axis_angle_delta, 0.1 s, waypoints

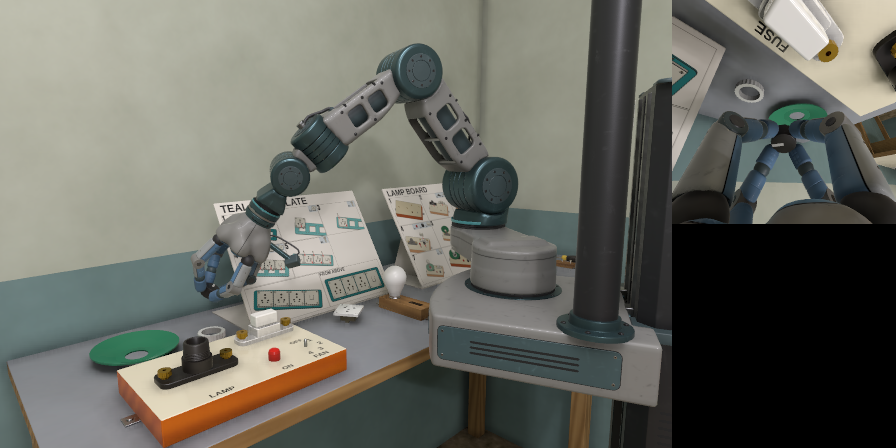R 569 183 127, 56 20 -81, 33 84 44, 26, tips 0 -23 156, 22 0 156, 0 22 157, -23 0 157. Base. Camera -25 831 374, 45 -88 -15, -89 -45 -2

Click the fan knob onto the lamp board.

position: -5.6 -0.3 0.9; rotation: -0.55 0.07 0.83 12.9; gripper: 1.1; thumb: 0.0 1.6 -0.8; index: -2.2 0.0 -1.2; middle: 0.0 -2.6 -1.4; ring: 2.4 0.0 -1.3
base: 0.0 0.0 0.0
